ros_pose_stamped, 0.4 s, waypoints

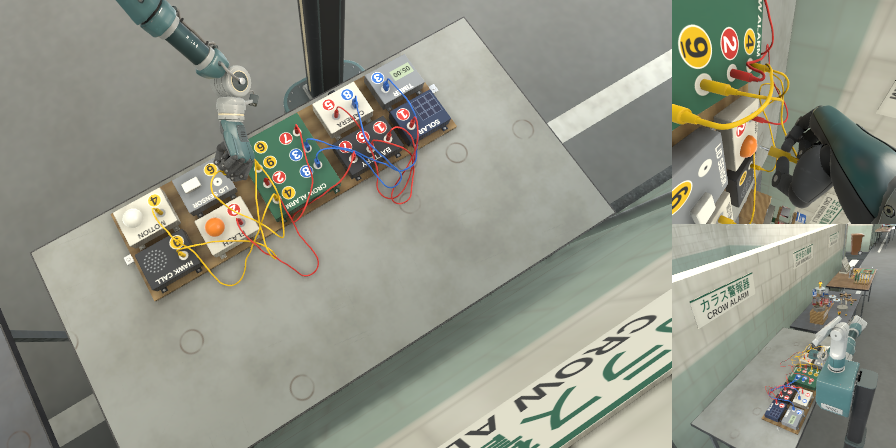R 342 -534 129, 23 -82 -53, 96 27 0, 0, tips 17 35 106, 19 55 108, 7 45 62, -10 43 56, -22 42 51. Base. Camera 804 -498 1187, -20 12 -97, 52 86 0
pose: {position: {x: 0.3416, y: -0.5342, z: 0.1293}, orientation: {x: 0.528, y: 0.696, z: -0.293, w: 0.388}}
gripper: {position: 0.0005}
thumb: {thumb_x: 0.0173, thumb_y: 0.0345, thumb_z: 0.1062}
index: {index_x: 0.0186, index_y: 0.0552, index_z: 0.1081}
middle: {middle_x: 0.0067, middle_y: 0.0448, middle_z: 0.0622}
ring: {ring_x: -0.0100, ring_y: 0.0432, ring_z: 0.0556}
little: {little_x: -0.0218, little_y: 0.0416, little_z: 0.0506}
base: {forward: 0.0000, left: 0.0000, turn_left: 0.000}

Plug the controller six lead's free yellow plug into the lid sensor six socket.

pose: {position: {x: 0.3100, y: -0.5644, z: 0.0849}, orientation: {x: 0.438, y: 0.747, z: -0.256, w: 0.430}}
gripper: {position: 0.0000}
thumb: {thumb_x: 0.0189, thumb_y: 0.0441, thumb_z: 0.1012}
index: {index_x: 0.0206, index_y: 0.0462, index_z: 0.1021}
middle: {middle_x: 0.0067, middle_y: 0.0449, middle_z: 0.0621}
ring: {ring_x: -0.0104, ring_y: 0.0426, ring_z: 0.0557}
little: {little_x: -0.0214, little_y: 0.0413, little_z: 0.0512}
base: {forward: -0.0001, left: -0.0001, turn_left: 0.000}
